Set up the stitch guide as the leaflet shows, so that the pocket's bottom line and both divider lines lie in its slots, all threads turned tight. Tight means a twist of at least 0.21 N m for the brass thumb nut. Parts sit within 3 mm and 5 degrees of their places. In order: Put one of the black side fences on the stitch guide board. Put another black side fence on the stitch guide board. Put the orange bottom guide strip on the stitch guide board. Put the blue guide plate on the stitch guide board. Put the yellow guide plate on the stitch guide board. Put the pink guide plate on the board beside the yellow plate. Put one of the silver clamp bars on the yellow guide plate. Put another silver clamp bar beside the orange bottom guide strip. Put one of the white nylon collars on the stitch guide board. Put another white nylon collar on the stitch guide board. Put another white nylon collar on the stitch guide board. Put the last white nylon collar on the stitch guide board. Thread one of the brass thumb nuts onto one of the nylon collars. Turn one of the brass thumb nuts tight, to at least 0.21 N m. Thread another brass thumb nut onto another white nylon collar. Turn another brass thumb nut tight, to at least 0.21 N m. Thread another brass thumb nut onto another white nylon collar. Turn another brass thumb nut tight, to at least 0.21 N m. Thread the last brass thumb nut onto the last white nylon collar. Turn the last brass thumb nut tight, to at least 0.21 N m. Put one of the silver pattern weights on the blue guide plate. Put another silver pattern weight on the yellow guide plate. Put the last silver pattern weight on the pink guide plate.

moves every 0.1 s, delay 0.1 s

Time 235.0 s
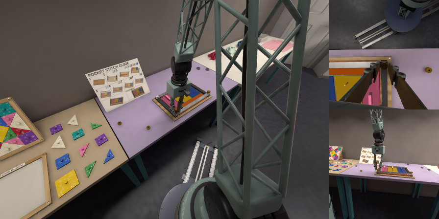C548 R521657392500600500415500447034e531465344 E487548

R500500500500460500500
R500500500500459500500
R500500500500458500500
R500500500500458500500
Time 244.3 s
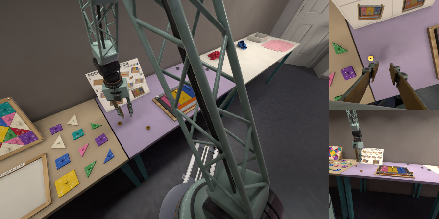C548 R436650377502600500595498530043e482470327 E487548

R469515495499465502500
R481515497499472502500
R491513498500481502500
R498507499500491502500
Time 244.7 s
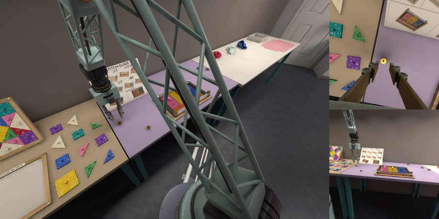C548 R422655375502600500570499571043e472476327 E487548

R500502500500497502500
hold
hold
hold
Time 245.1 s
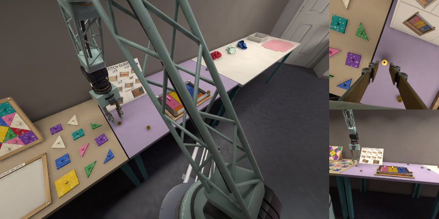C548 R421657375500600500564500577043e472477328 E487548

hold
R500501500
hold
R500501500
hold
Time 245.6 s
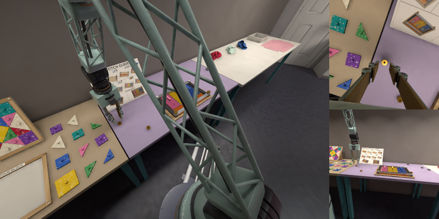C548 R421657375500600500564500577043e472477328 E487548

hold
R500509501
R499518502
R499524503
R499521501
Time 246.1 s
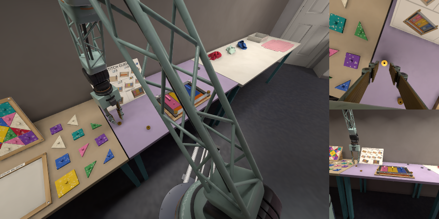C548 R421661375500600500564500577043e470479330 E487548

R500517500
R500513500
R500506500
R500503500
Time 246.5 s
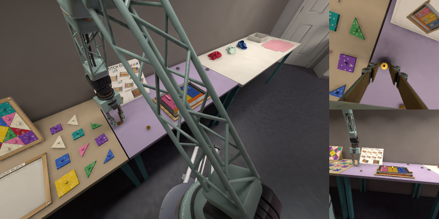C548 R421669376500600500564500577043e466484333 E487548

hold
R500500500500500500476
hold
hold
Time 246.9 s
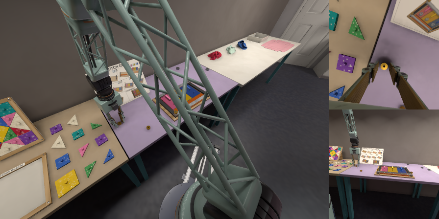C548 R421669376500600500564500577043e466484334 E487548

hold
hold
hold
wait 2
R501490500500499500490
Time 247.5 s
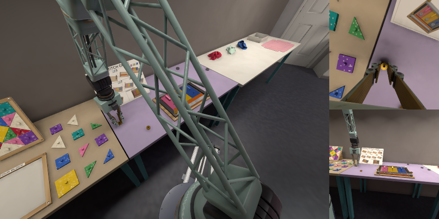C548 R421669376500600500564500577025e466484334 E487548

R502478502500497500500
R510465509500487500500
R518462518500477500500
R527468526499470499500
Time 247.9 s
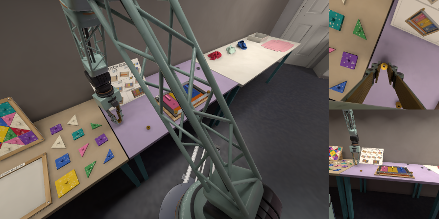C548 R423661377500600501557500582025e471479331 E487548

R531478530499467499500
R534487533500466499500
R535490533501466499500
R535494534501466499500
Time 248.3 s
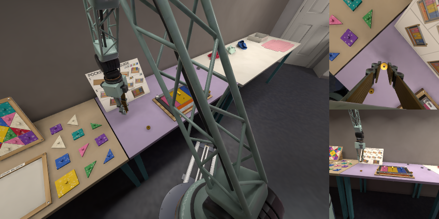C548 R435651389499600499514501599025e483474334 E487548

R536497534501465499500
R536499534501465499500
R535500534502466499500
R535501534502466499500
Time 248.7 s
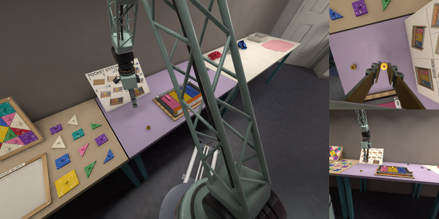C548 R450649403499600498464501593025e493474341 E487548

R536501534502466499500
R536500534501466499500
R535500533501466499500
R535500534501465499500
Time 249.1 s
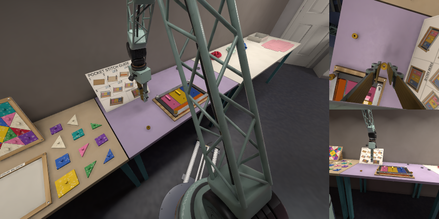C548 R465649417499600499424500565025e501476349 E487548

R535501533502465499500
R533502531502465499500
R529504527502466499500
R521506520501471499500
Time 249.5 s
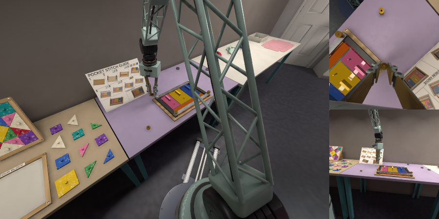C548 R479649431499600499402500519025e509479356 E487548

R513507513501478499500
R506506506501488499500
hold
hold
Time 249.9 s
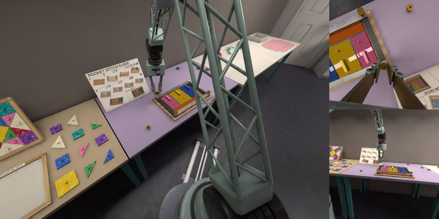C548 R486652437500600499401500487025e513482361 E487548

R499499500
hold
hold
R500501500
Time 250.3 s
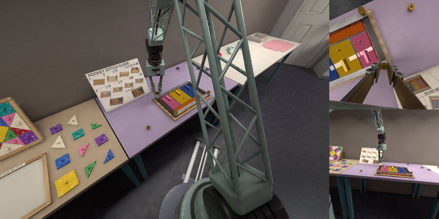C548 R485652437500600500401500487025e512482361 E487548

R500502500
R500503500
R500504500
R500507500
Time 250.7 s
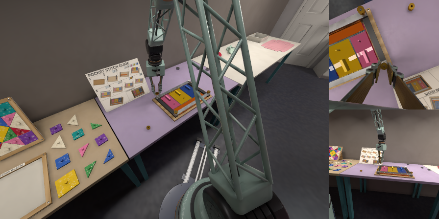C548 R485653437500600500401500487025e512482361 E487548

R500509500
R500508500
R500506499500503500500
R500503500500516500500
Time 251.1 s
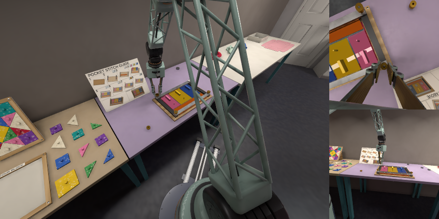C548 R485656437500600500401500487025e512483363 E487548

R500501500500531500500
R500501500500540500500
R500501500500543500500
R500501500500543500500
